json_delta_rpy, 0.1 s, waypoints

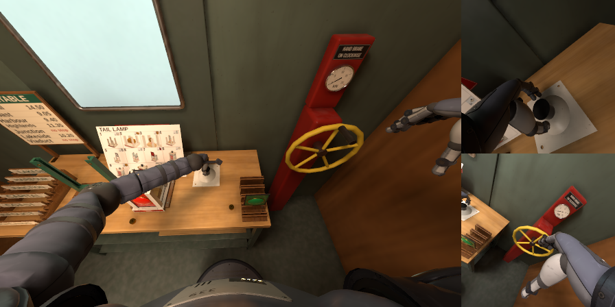R 330 -400 532, 0 0 -100, 100 0 0, 96, tips 15 -12 123, 21 106 124, 4 106 125, -13 107 122, -28 104 102. L 620 112 68, 0 0 -100, -100 1 0, 56, tips 15 -11 125, 24 -82 126, 6 -82 125, -10 -40 66, -22 -39 60. Base. Camera 127 -4 770, 65 -3 -76, -5 -100 0

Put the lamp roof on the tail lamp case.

{"right": {"position": {"x": 0.0, "y": -0.3, "z": 0.0}, "thumb": {"thumb_x": -0.1, "thumb_y": 0.1, "thumb_z": 0.0}, "index": {"index_x": 0.0, "index_y": -0.1, "index_z": 0.0}}, "left": {"position": {"x": 0.1, "y": -0.1, "z": -9.1}, "rotation": {"roll": 0.0, "pitch": -0.1, "yaw": 0.0}, "grip": 0.46, "thumb": {"thumb_x": 1.0, "thumb_y": -13.4, "thumb_z": -1.0}, "index": {"index_x": -1.0, "index_y": 6.4, "index_z": 0.0}, "middle": {"middle_x": 0.0, "middle_y": 6.5, "middle_z": -1.0}, "ring": {"ring_x": 0.0, "ring_y": 0.0, "ring_z": -2.0}, "little": {"little_x": 1.0, "little_y": -1.0, "little_z": -2.0}}, "base": {"forward": 0.0, "left": 0.0, "turn_left": 0.1}}
